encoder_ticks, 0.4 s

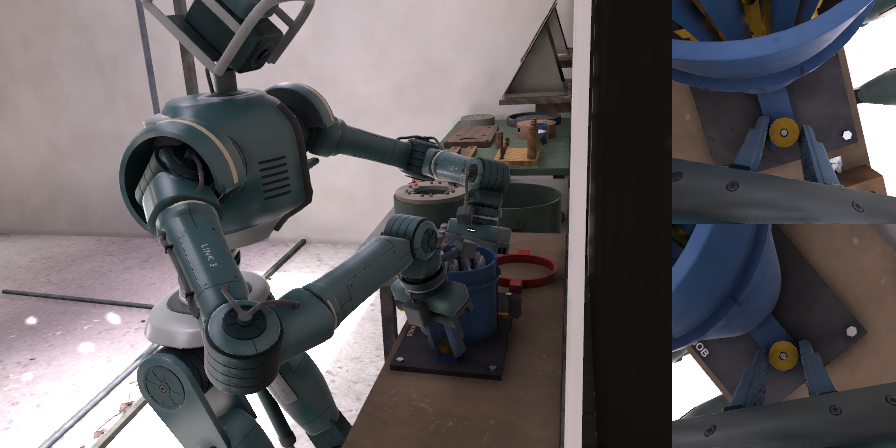R joints 53 45 -65 119 -115 79 4, 410 -106 34, 16 31 -94, 89 -46 0, 34. L joints 61 41 -69 103 -94 86 -60, 412 115 34, -16 -29 -94, -89 46 1, 34. Torso joints 407. Base. Camera 585 -1039 540, -33 90 -30, 94 32 -8
2648,2557,1310,3401,735,2951,2093,34,2737,2512,1265,3223,978,3031,1367,34,407,0,0,2048

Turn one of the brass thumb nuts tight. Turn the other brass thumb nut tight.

2725,2506,1275,3235,964,3013,1410,34,2650,2575,1313,3397,758,2944,2042,34,407,0,0,2048
